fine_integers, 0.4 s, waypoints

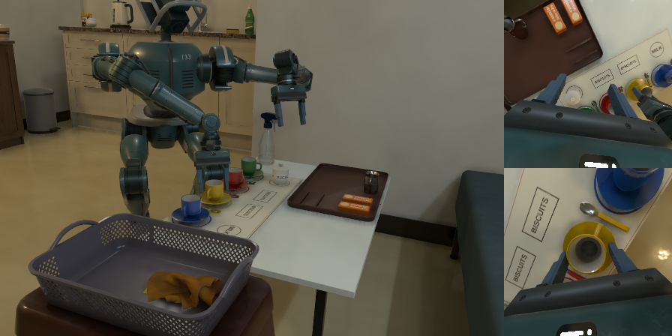R 496 86 52, 34 0 -94, 0 -100 0, 73. L 466 357 255, 33 5 -94, 17 -98 0, 78. Base. Camera 1752 -201 543, -90 30 -31, 30 95 4
49564,8612,5229,-30921,-38,-5371,7255,46624,35664,25465,-30587,-2673,-5351,7805,0,0,0

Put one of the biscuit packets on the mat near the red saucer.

49469,8584,5691,-30919,-40,-5374,7442,46342,36188,25144,-30562,-2804,-5343,5605,1,-5,-1
